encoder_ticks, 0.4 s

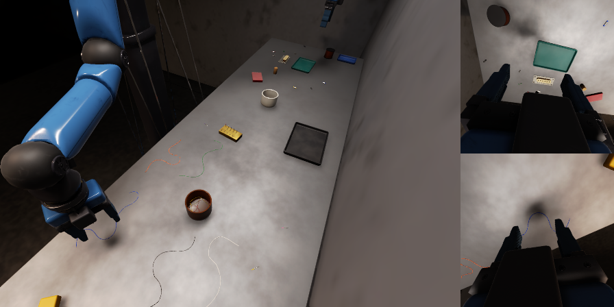R joints 60 14 79 0 -93 -38, 299 -597 907, 0 0 -100, -38 -93 0, 62. L joints 45 50 46 0 -96 -45, 517 656 1061, 0 0 -100, 0 -100 0, 94. Torso joints 831. Base. Camera 648 -639 1399, -29 60 -75, 88 47 4
2734,2203,2951,2051,989,1614,62,2562,2613,2575,2048,956,1534,94,831,0,0,2048

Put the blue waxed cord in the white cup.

2734,2213,2871,2051,1060,1615,62,2562,2613,2575,2048,956,1534,94,831,0,0,2048
